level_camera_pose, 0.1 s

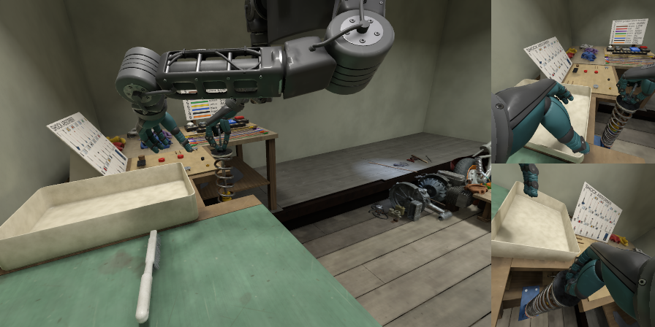R -104 213 770, 0 100 -1, -98 0 19, 11, tips 15 31 125, 23 53 125, 5 61 126, -10 43 55. L -193 150 577, 30 87 39, 79 0 -61, 91, tips 15 6 124, 21 -99 125, 4 -100 125, -13 -99 121. Base. Camera 1182, -2 35 94, 100 7 0
R474553442500600499402500519011t500500500i500500500m500500500r500500500 L452537394530587539579500439091t500500500i500500500m500500500r500500500 B500500500

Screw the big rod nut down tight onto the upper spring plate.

R474553443500600500405500530000t502522493i498493497m500489496
